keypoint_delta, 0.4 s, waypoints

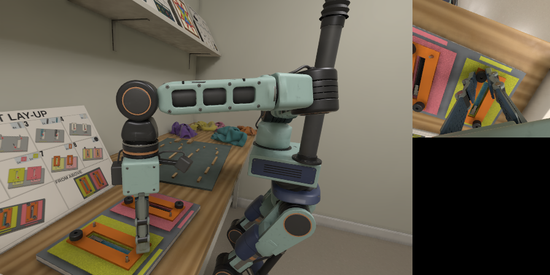R -112 311 364, 0 100 0, 28 0 -96, 23. Base. Camera 359, 2 24 97, 100 -6 0

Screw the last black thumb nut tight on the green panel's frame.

R499504499496500517504500488 B500500500
